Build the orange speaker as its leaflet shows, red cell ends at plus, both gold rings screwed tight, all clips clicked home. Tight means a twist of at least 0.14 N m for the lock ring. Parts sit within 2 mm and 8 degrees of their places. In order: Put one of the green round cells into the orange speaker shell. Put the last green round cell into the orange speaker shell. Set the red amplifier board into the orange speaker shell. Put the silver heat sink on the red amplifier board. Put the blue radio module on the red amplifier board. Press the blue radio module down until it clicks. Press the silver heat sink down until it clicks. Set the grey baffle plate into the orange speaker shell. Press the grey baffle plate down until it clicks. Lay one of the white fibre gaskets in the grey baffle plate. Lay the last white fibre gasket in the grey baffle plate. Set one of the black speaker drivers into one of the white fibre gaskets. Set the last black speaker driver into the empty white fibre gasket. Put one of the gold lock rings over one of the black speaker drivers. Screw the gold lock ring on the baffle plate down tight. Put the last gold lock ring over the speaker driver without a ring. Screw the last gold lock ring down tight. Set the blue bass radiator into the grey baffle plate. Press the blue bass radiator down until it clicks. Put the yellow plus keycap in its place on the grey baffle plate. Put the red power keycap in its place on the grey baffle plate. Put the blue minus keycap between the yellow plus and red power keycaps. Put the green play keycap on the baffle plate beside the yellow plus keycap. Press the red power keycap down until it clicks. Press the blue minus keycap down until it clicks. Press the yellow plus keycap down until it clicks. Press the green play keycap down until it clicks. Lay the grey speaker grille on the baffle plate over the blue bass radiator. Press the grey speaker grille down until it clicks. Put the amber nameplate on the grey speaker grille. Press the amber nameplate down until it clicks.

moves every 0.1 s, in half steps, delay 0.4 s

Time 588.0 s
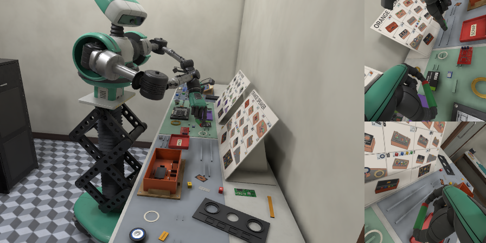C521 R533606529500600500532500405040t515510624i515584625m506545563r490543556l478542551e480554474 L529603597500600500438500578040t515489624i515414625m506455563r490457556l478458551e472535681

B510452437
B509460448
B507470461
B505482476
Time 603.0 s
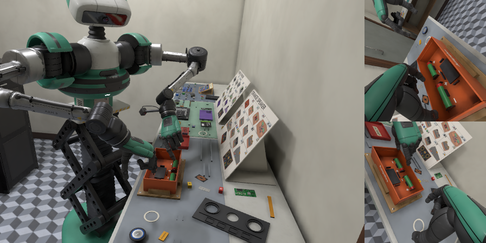C521 R481602408501600501589499546047t515505624i515590625m506543574r490540566l479539560e378538396 L504612460537593495508502600047t515496624i515411626m506457570r490459560l479460555e526536558

Lr500500501
Lt500502500i501497500m500500504
Lt500507500i504492500m499496522
Lt500512500i506486500m499473544r500501501
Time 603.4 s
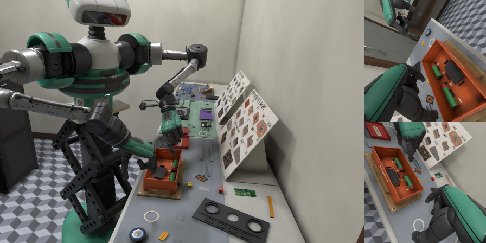C521 R481602408501600501589499546047t515505624i515590625m506543574r490540566l479539560e378538396 L504608460537593495508502600047t515496624i515411626m506456573r490459564l479462559e526534558

Lt501514499i506487499m500448545
Li505491499m501444528
Lm501464507
Lt500502499m501482500
hold
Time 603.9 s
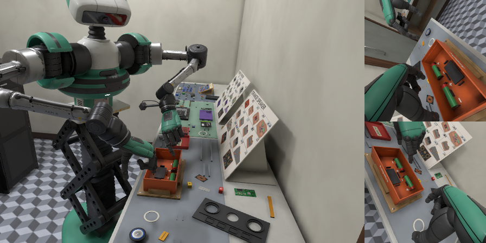C521 R481602408501600501589499546047t515505624i515590625m506543574r490540566l479539560e378538396 L504608460537593495508502600060t514502625i518403626m505452598r490459565l479461559e526534558

hold
L505496528501504504500t500490501i501505500m500509500
L509494558502508507500t500485502i501511501m500512500
L511494580501512511500t500483501i500510500m500512500e488482598
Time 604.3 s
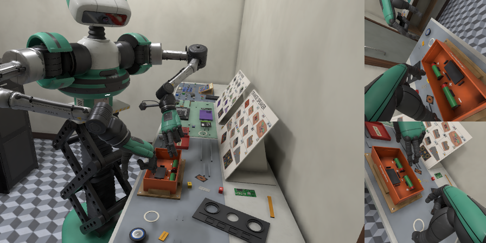C521 R481602408501600501589499546047t515505624i515590625m506543574r490540566l479539560e378538396 L504608460537593495508502600096t515511623i523396625m506397625r490460566l479461559e526534558

L514494587501514511500t500486500i500506499m500511500e478482604
L513494591503514511500t500488500i500506499m500512500e468486609
L513494591503514513500t499487500i500510500m500512500e457496613
L513494589505514514500t500487500i500511500m500512500e448514608
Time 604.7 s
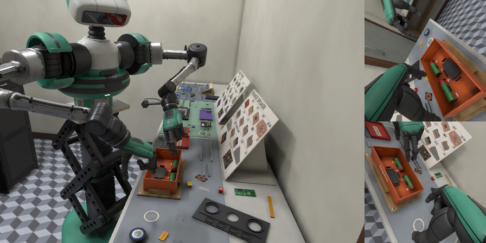C521 R481602408501600501589499546047t515505624i515590625m506543574r490540566l479539560e378538396 L505608466535594495511501599087t515504624i524402627m506402625r490460566l479461559e526533566

L513496589505514512500t500489500i500511500m500512500e439530603
L513494591505514512500t500491500i500511500m500512500
L512496592505514512500t500492500i500512500m500512500
L513494591505514512500t500492500i500513500m500505500
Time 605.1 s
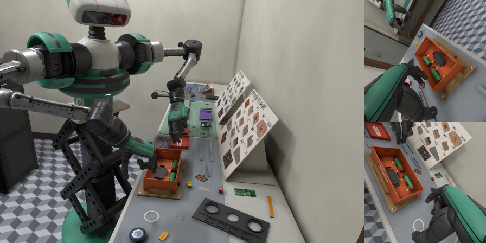C521 R481602408501600501589499546047t515505624i515590625m506543574r490540566l479539560e378538396 L508607485527596493521501598058t515487624i524413626m506416625r490460566l479461559e519531589

L513494589505514512500t500497500i500507500m500506500
L513494589505514512500t500497500i500506500
L513494591505514512500t501493498i499505499m500506499r500500499l500499500e430522543
L513494589507514512500t500499500i500502500m500501500r499500500e442522532
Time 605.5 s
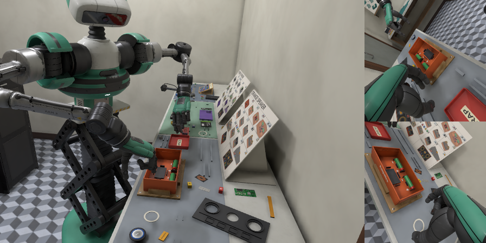C521 R481602408501600501589499546047t515505624i515590625m506543574r490540566l479539560e378538396 L510606503518598494530500595032t515475624i524427626m506431626r490460566l479461559e505536610

L512494584508514510500r500500501
L512496576506514508500r500500501
L511496565506512508500
L508498554506508508500
